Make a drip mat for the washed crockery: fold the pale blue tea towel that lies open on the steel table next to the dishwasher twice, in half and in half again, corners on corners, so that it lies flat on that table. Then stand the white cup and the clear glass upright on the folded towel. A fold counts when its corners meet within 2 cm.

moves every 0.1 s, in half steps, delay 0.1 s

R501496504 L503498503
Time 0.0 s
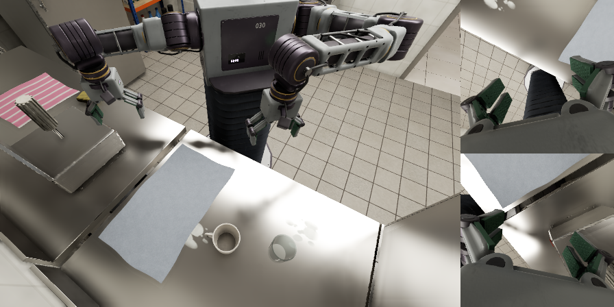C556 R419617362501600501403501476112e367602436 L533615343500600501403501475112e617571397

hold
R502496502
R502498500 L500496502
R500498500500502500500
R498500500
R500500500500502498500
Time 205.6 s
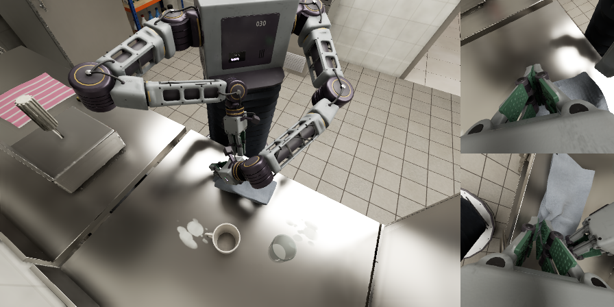C556 R510663363513590458454468417008e406593369 L491670344444571544562500579000e592618392

R495502489503472469492
R493502489503470467500
R492502492503472467500
R492500494502478473500
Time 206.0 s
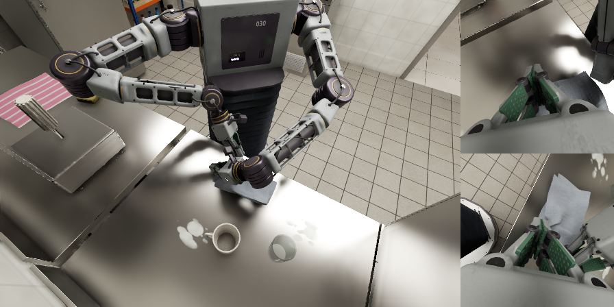C556 R509664360543584466467479408000e387595386 L491670344444571544562500579000e592618392

R495498495499482480500
R499500496499490488500
hold
hold
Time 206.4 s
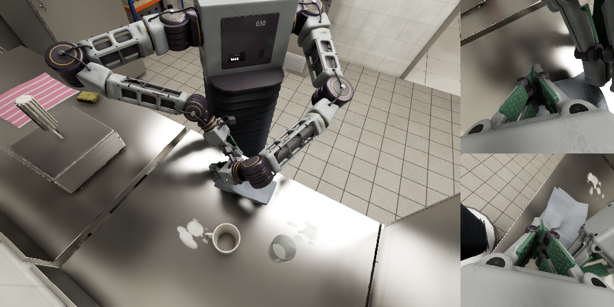C556 R508664359559576472476484404000e379595397 L491670344444571544562500579000e592618392

hold
R500498502498500502500
R500502502495496503500
R502506502493494504500
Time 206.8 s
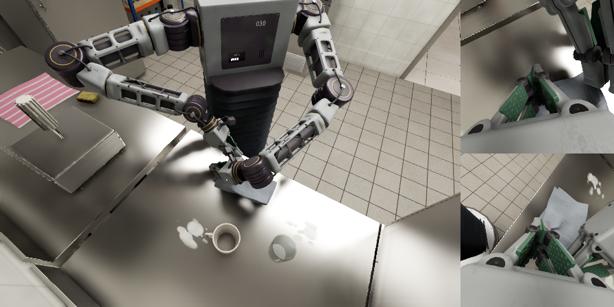C556 R508664359559576472476483404000e379595397 L491670344444571544562500579000e592618392

R502508502491494504500
R502508502491494504500
R502508502491494504500
R502506502493496504500
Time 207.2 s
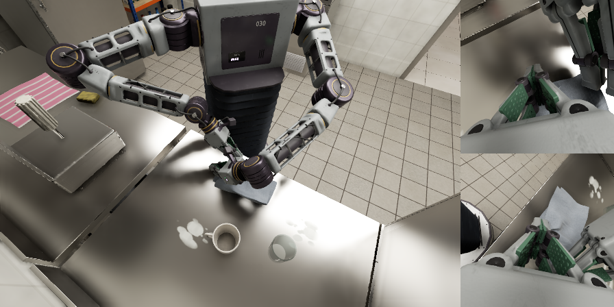C556 R508667358558575470482477405000e380596396 L491670344444571544562500579000e592618392

R502506502
R500504502
R500504502
R500504502
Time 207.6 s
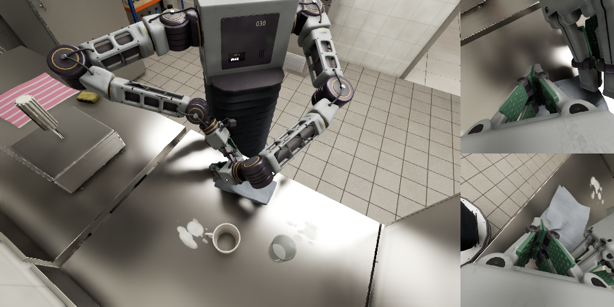C556 R508668358558575469483474405000e380596395 L491670344444571544562500579000e592618392

R502504502
R502504502
R501504504
R501504504
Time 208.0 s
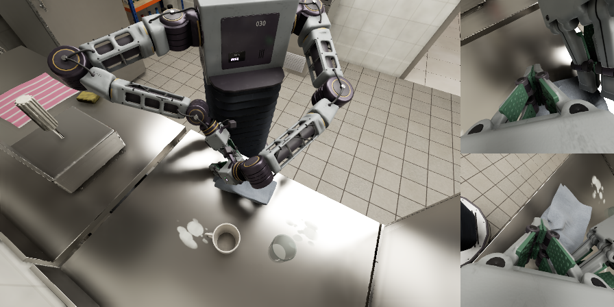C556 R508670358558575469483474405000e381597395 L491670344444571544562500579000e592618392

R500504502
R500504502
R500498502 L500496502
hold
R502498502
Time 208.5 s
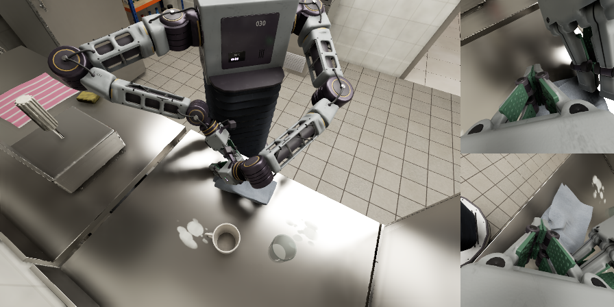C556 R508670358558575469483474405000e381597395 L491669344444571544562500579000e592618392

L503498503
hold
hold
R498498498
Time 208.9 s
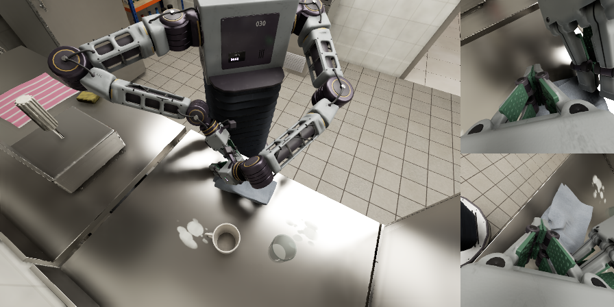C556 R508670358558575469483474405000e381597395 L491670344444571544562500579000e592618392

R495498495
R494498491
R494498491
R494498491
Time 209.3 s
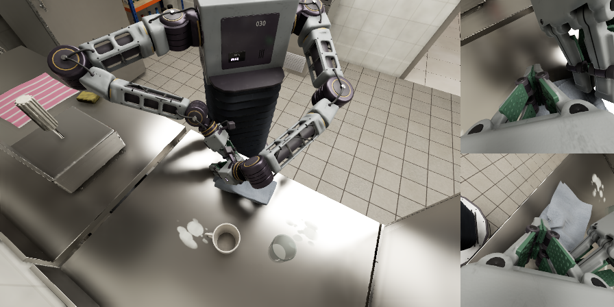C556 R507670357558575469483474405000e380597396 L491670344444571544562500579000e592618392

R492498492
R492498492
R494498491502500500500
R496498493510500498500
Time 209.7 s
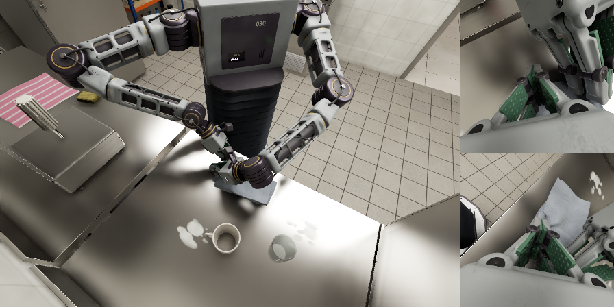C556 R505670355558575469483474405000e379596397 L491670344444571544562500579000e592618392

R499500496518500498500
R502500498522500497500
R502500498524500497500
R502500498524500497500
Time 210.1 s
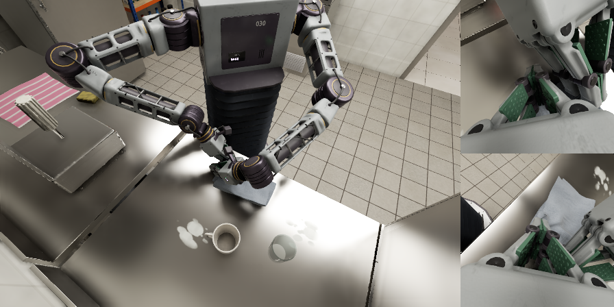C556 R505670353559577478482485403000e380595396 L491670344444571544562500579000e592618392

R502502498521500495500
R502502500514500497500
hold
hold
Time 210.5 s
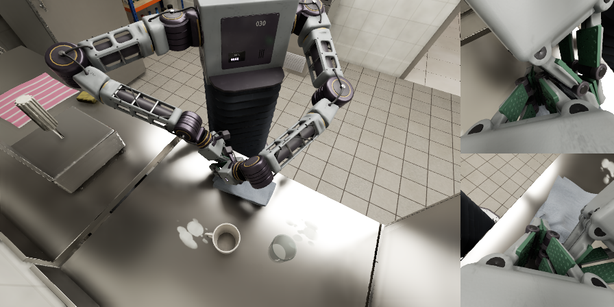C556 R504670352562578489482500402000e380595395 L491670344444571544562500579000e592618392

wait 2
L500500502
L498500500
L497498497
L497498495
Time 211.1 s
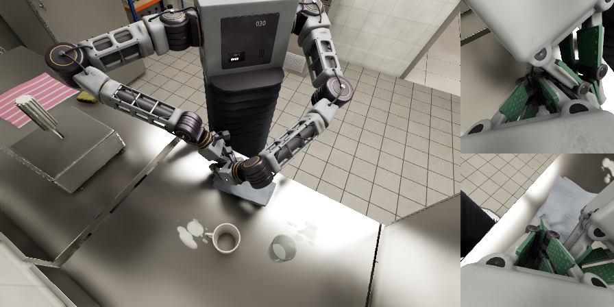C556 R504670352562578489482500402000e380595395 L491670344444571544562500579000e592618392

L494500493
L494500491
L494498491
L493498489
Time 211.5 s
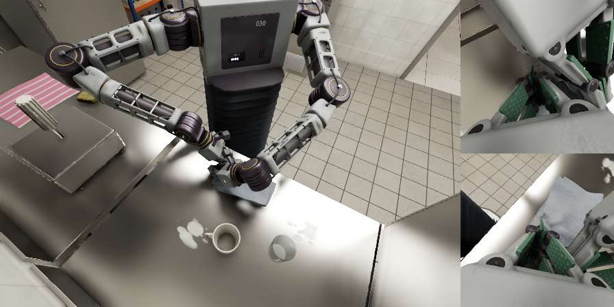C556 R504670352562578489482500402000e380595395 L489670342444571544562500578000e589618391

L492500492
L494500493
L497498497
hold
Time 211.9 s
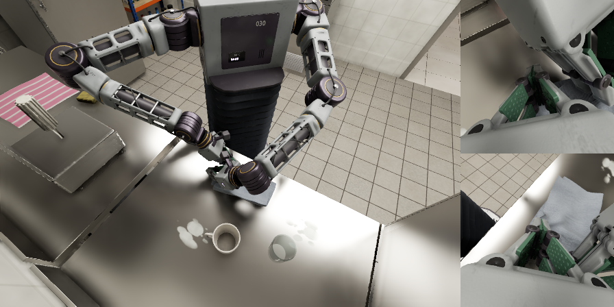C556 R504670352562578489482500402000e380595395 L488670340444571544562500579000e585617391

L500500500
hold
hold
L500490502
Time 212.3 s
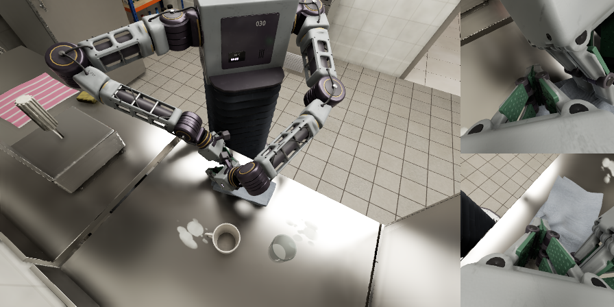C556 R504670352562578489482500402000e380595395 L488670339444571544562500579000e585617390

L501482504
L503476503
L509476502
L517482502
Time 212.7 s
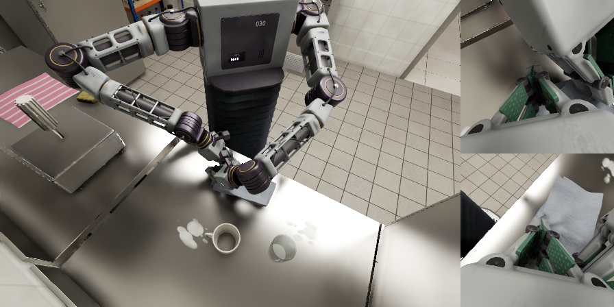C556 R504670352562578489482500402000e380595395 L488667339444571544562500579000e586616390

L525490503
L531496501
L529500502e516494500
L517500502e506496499
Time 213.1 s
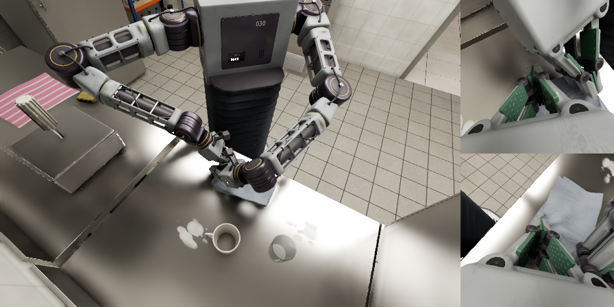C556 R504670352562578489482500402000e380595395 L492665339444571544562500579000e590616391

L507498503
hold
hold
L500498502
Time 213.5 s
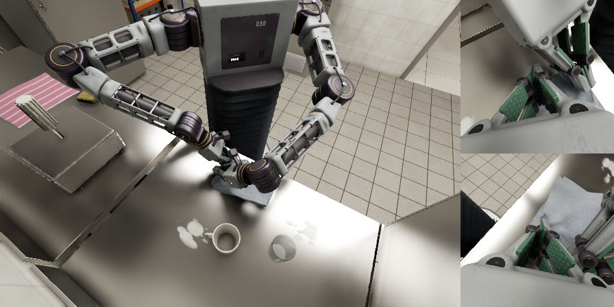C556 R504670352562578489482500402000e380595395 L494666339444571544562500579000e592616391

L500502502
L500504502
L503506503
L503506503
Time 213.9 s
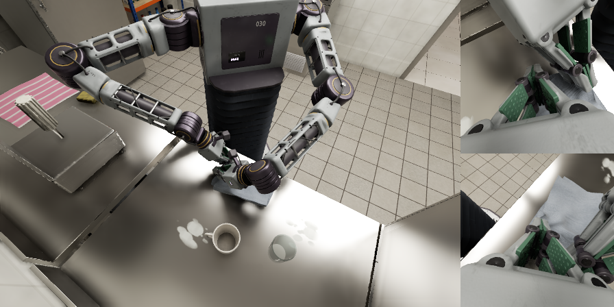C556 R504670352562578489482500402000e380595395 L494667339444571544562500579000e591616391

L500506502
L500504502
L501504504
L502504502
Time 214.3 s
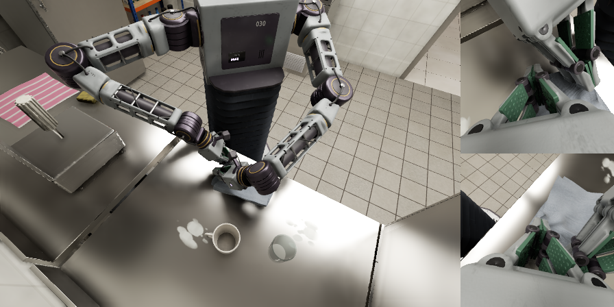C556 R504670352562578489482500402000e380595395 L494668339444571544562500579000e591617391

L502504502
R500498502 L500496502
L503496503
hold
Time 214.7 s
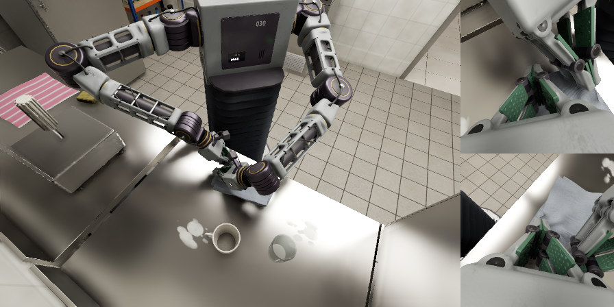C556 R504670352562578489482501402000e380595395 L494669339444571544562500579000e591617391

R503498503
L500498502
hold
hold
hold
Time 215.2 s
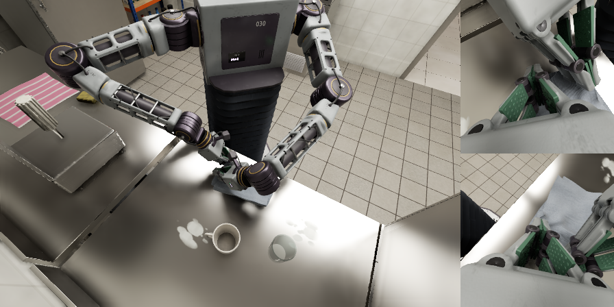C556 R504670352562578489482501402000e380595395 L494669339444571544562500579000e591617391

L503500503
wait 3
R503496503498500500500
R503492503496500501500
R504490507486500503500
R507490511476500503500
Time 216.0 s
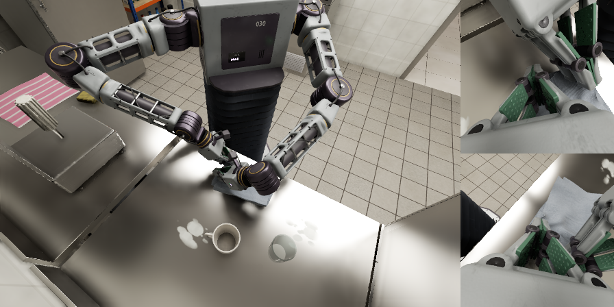C556 R504669352561578488482499402000e380595395 L494669339444571544562500579000e591617391

R507492513470500505500 L501500504
R505494513468500505500
R505494513468500505500
R507494511474500504500
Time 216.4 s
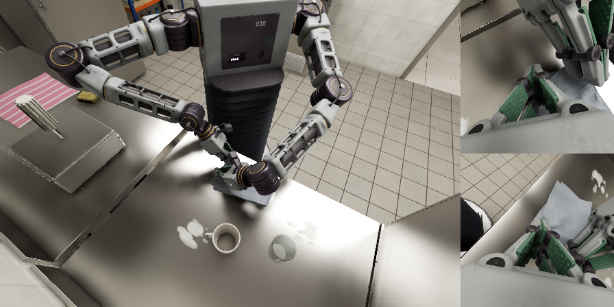C556 R505668354559576473483479404000e379595397 L494669339444571544562500579000e591618391

R506494507482500502500e500514502
hold
hold
hold
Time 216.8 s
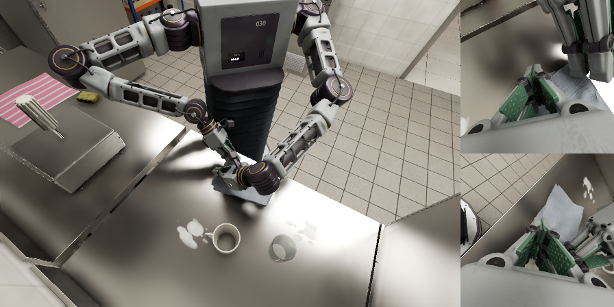C556 R506668356557573463483466407000e379598398 L494669339444571544562500579000e591617391

R501498504
R499498506
R497500507
R497500507
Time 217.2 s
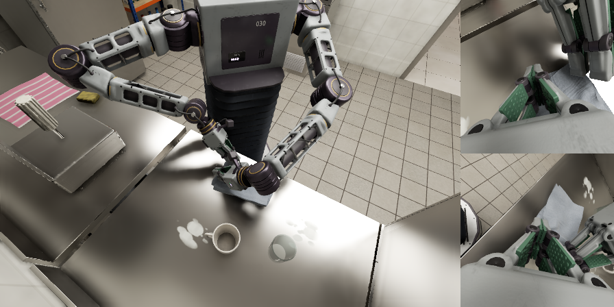C556 R506668356557573463483466407000e379598398 L494669339444571544562500579000e591617391

R499502506
R501502504
R500502502
R500504502
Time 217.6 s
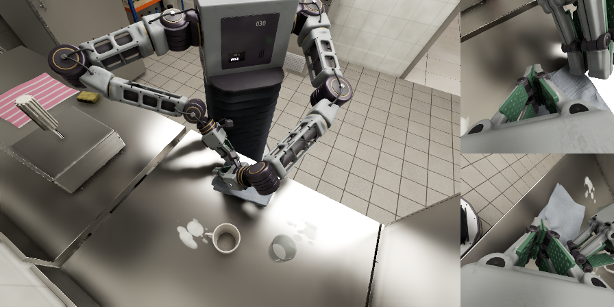C556 R505669357558573463483466407000e378598399 L494669339444571544562500579000e591617391

R500504502
R502504502
R502504502
R501504504
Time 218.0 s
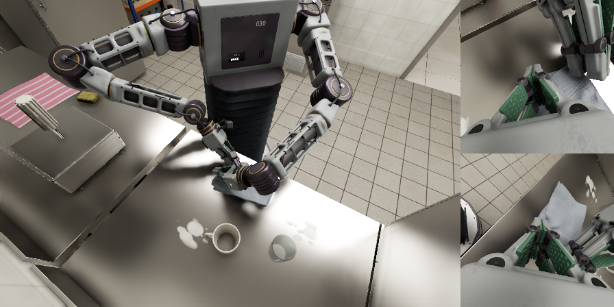C556 R505670357558573463484466407000e378598399 L494669339444571544562500579000e591617391

R500498502 L500496502
hold
R502498502
L503498503
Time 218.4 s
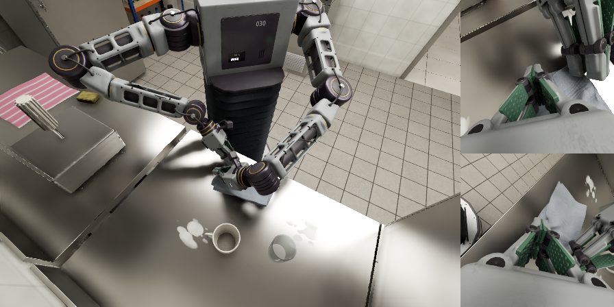C556 R505670357558573463484466407000e378598399 L494669339444571544562500579000e591617391

hold
hold
R500498500
R497498497
R496498493
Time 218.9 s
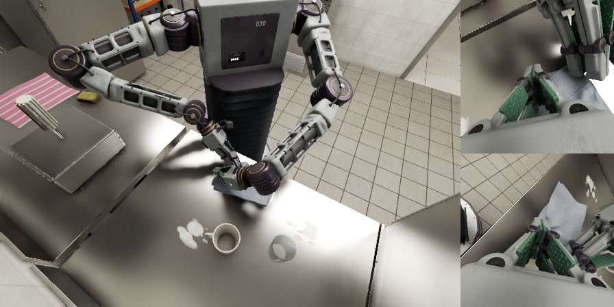C556 R505670356557573463484466407000e378598399 L494669339444571544562500579000e591617391

R496498491
R495498489
R495498489
R496498493
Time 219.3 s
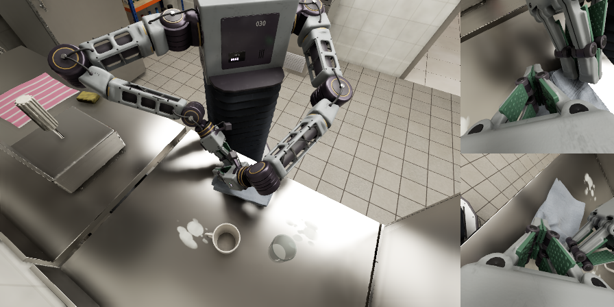C556 R504670354558573463483466407000e378598399 L494669339444571544562500579000e591617391

R497498495
R499500494512500499500
R501500494526500496500
R501500494532500495500
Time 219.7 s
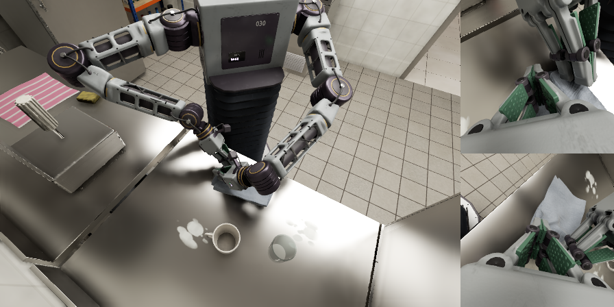C556 R503670352558575467483472406000e378597399 L494669339444571544562500579000e591617391

R501500494532500495500
R501500494532500495500
R501500496530500495500
R502500500518500496500
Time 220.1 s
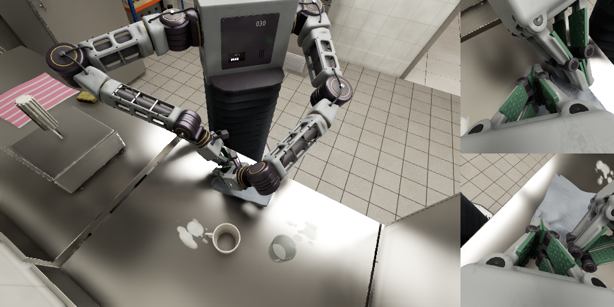C556 R503670350561578485482495402000e379596397 L494669339444571544562500579000e591617391

hold
R501502504502498500500
hold
hold
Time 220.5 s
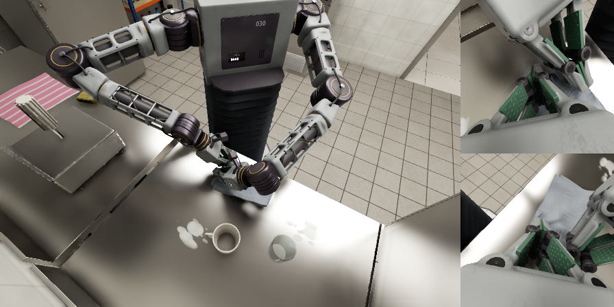C556 R503670350562578489483501402000e380596397 L494669339444571544562500579000e591617391

hold
L501500504
hold
L501502504
R502502502
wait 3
R501502504492502502500
R502500508480502504500
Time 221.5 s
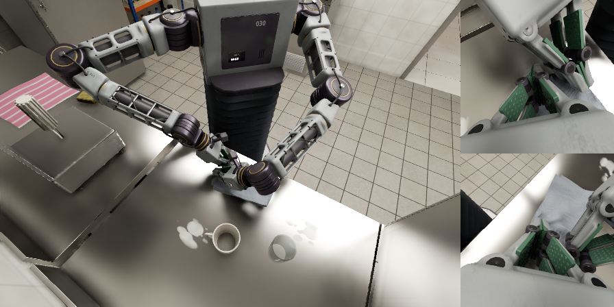C556 R503670350562578490483501402000e380596396 L494669339444571543562500579000e591618391

R502500510473500506500 L501502504
R502498510468500505500
R504498509468500505500
R504498509468502505500
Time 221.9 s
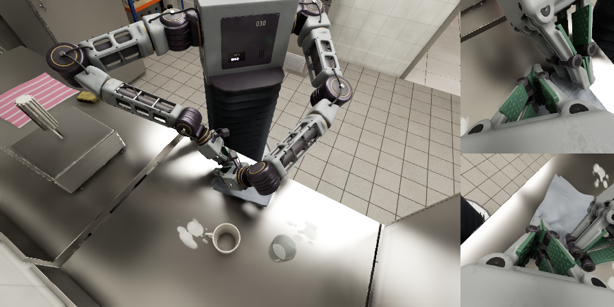C556 R503670351559577476483483403000e378596399 L494669339444571544562500579000e591618391

R501498506475502506500
R500498502488500503500
R499500496
R499500494
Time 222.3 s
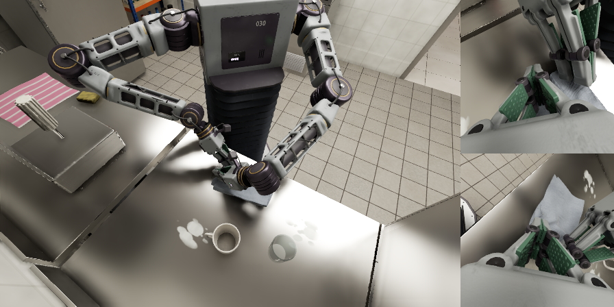C556 R503670352557573463483466407000e378598399 L494669339444571544562500579000e591618391

R497498495
R497500495
R497500497
hold
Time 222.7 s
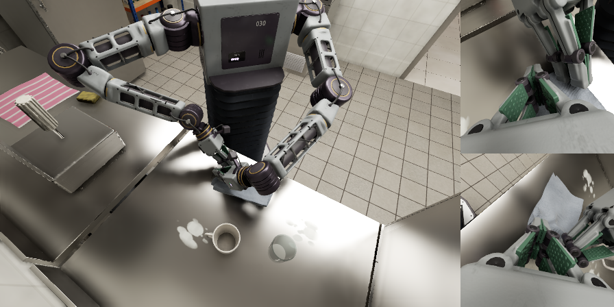C556 R502670351557573463483466407000e378598400 L494669339444571544562500579000e591618391

hold
hold
R502500500502500500500
R502500498512500497500
R501500496522500497500
